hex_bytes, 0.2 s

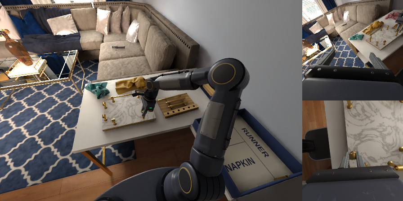R -48 587 438, -30 95 -8, -25 1 97, 20. L -551 299 158, 12 42 90, 88 38 -29, 110. Base. Head -19 47. Camera 669, 0 74 68, 100 0 0

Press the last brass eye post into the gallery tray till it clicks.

7FA8077FD800800800FF2800800800800800800000800800800800800
